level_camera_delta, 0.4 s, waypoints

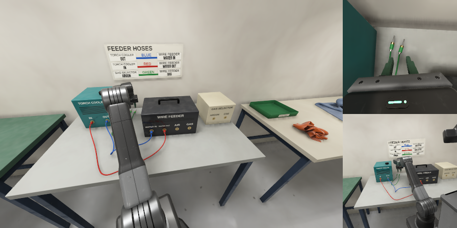R -340 498 873, -13 90 41, 95 0 30, 34. Base. Camera 600, 0 55 83, 100 0 0

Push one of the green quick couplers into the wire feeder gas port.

R499526528501498501500 B500500500
